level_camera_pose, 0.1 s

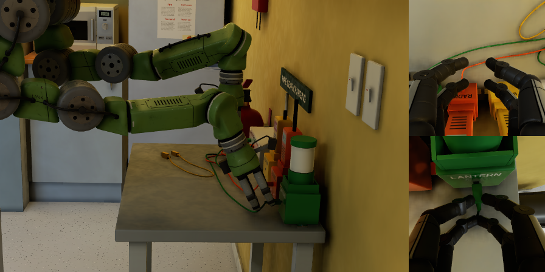R 157 514 1352, 47 88 0, 1 -1 -100, 6, tips 17 -9 145, 18 13 145, -18 4 145, -18 -4 145. L 76 411 1521, 0 100 0, 3 0 100, 23, tips 19 19 146, 18 -20 146, -18 -20 147, -18 20 146. Base. Camera 552, 1 26 97, 100 -3 0
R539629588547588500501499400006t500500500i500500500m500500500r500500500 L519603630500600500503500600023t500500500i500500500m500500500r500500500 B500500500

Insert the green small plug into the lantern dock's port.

R542628588547588500501499400000t501537472i500448454m500453453r500547452
